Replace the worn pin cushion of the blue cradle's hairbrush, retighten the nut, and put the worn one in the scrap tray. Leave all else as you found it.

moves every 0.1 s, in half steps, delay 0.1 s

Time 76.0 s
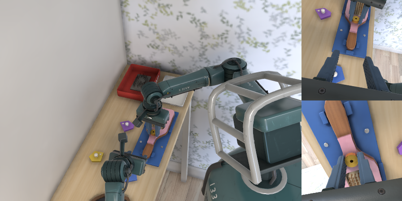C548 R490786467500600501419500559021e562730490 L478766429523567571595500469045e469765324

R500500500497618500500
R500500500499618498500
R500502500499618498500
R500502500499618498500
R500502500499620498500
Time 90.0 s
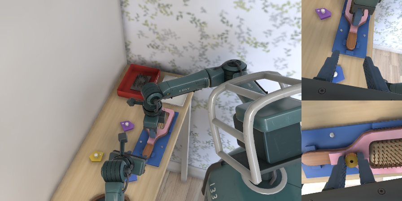C548 R490787467500600500539500592021e562732489 L478766429523567571595500469045e469765324

R501500502499620498500
R501500502499618498500
R501502502499618498500
R498500501500618500500e500502500
R500500503500618500500
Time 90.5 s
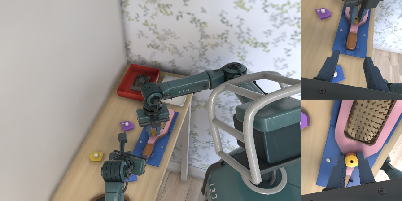C548 R490787467500600500600500493021e562734489 L477766429523567571595500469045e469765324

R501500502499618498500
R501500502499612498500
R501500502500570500500
hold
R500500503499504498500
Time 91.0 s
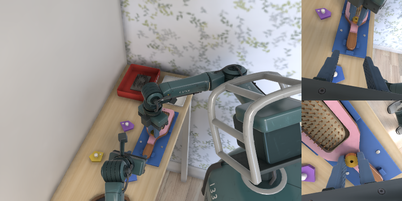C548 R490787467499600500568501427021e563736489 L477766429523567571595500469045e469765324

hold
hold
R501502502500476500511
R501502502500450500500
R501500502500420500500
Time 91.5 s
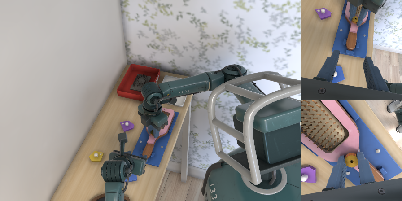C548 R490787467500600500576500435026e562736489 L478766429523567571595500469045e469765324

R500500500501396502500
R500500500501386502500
R500500500501386502500
R499500498501386502500
R499500498500384500500
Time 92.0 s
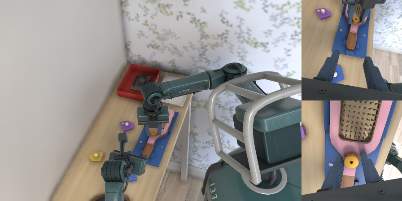C548 R490787467500600500592500538032e563734489 L478766429523567571595500469045e469765324

R500498500500384500500e497488503
R500498500501384502500
R500500500501384502500
R500500500501384502500
R500502500500384500500
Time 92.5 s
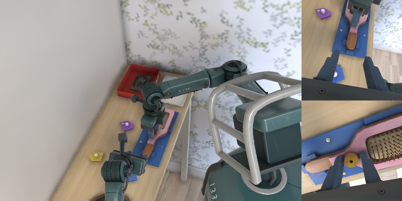C548 R490787467500600500519500598032e562731490 L478766429523567571595500469045e469765324

R500500500500384500500
R499500498501384502500e500486503
R500500500501384502500
R500500500500386500500
R500500500500384500500
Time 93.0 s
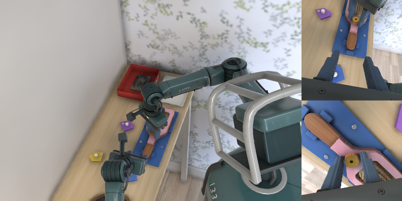C548 R490787467500600500415500553032e562729490 L478766429523567571595500469045e469765324

R500500500501384502500
R500500500501386502500
R500500500500386500500
R500500500500386500500
R500500500501384502500
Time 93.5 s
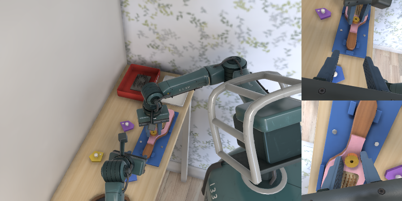C548 R490787467500600500409500458032e562728490 L477766429523567571595500469045e469765324

R500500500501392502500
R500500500500432500500
R500500500500476500500
hold
hold
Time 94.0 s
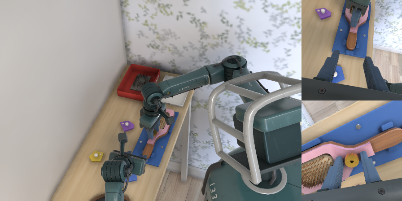C548 R490787467500600500452500412032e562727490 L477766429523567571595500469045e469765324

R500500500500524500468
R500500500499550498500
R500500500499578498500e497498500
R500500500499602498500
R500500500500612500500
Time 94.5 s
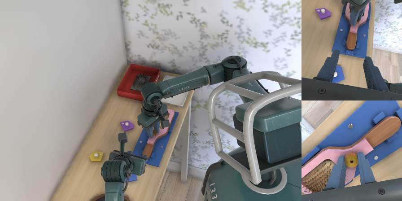C548 R490787467500600500418500442022e562727490 L477766429523567571595500469045e469765324

R500500500500616500500
R500500500499616498500
R500500500499616498500
R500500500499614498500
R500500500499608498500
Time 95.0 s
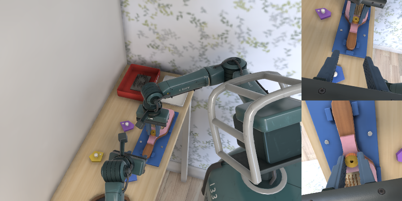C548 R490787467500600500411500547022e562730490 L477766429523567571595500469045e469765324

R500500500500582500500
R500500500500556500500
R500500500498542501500e501496502
R500500500499538498500
R500500500499538498500
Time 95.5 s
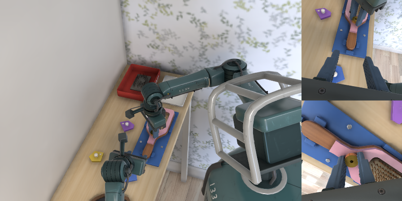C548 R490787467500600500457499590022e562730490 L477766429523567571595500469045e469765324

R500500500499544498500
R500500500498570501500
R500502500498594501500
R500502500499578498500
R500500500499546498500
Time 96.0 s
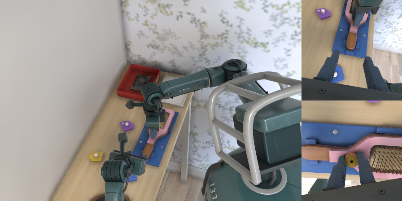C548 R490787467499600501518500598022e562731490 L478766429523567571595500469045e469765325

R500500500497534500500
R500500500498532501500
R500500500500532500500
R500500500499530498500
R500500500499530498500
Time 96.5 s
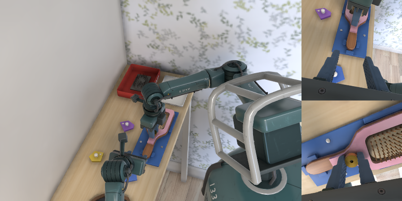C548 R490787467500600500549500587021e562732490 L477766429523567571595500469045e469765325

R501500502500532500500
R501500502500532500500
R500500500498530501500
R498500501500530500500
R501500502500530500500
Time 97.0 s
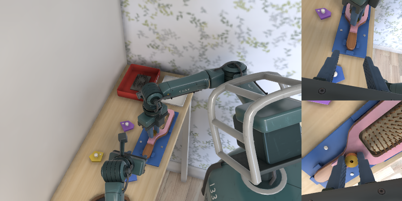C548 R490787467500600500572500570021e562733489 L477766429523567571595500469045e469765325

R501500502500524500500
R501500502500516500500
R500500500499512498500
R500500500499512498500
R501500502500510500500
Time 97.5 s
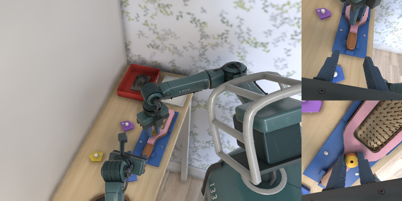C548 R490787467500600500584500555021e562733489 L477766429523567571595500469045e469765325

R501500502500510500500
R501500502500512500500
R500500500500512500500
R500500500500512500500
R500500500500498500500
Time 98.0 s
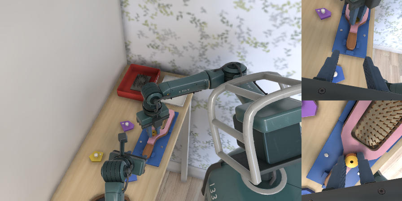C548 R490787467500600500588500548021e562734489 L477766429523567571595500469045e469765325

hold
hold
hold
hold
R500500500500500500539
hold
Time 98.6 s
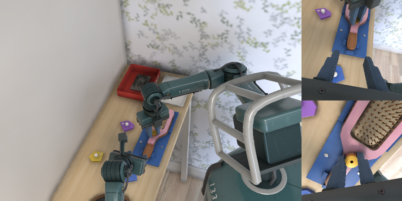C548 R490787467500600500587500549023e562734489 L478766429523567571595500469045e469765325

hold
hold
hold
hold
R500496500500498500500
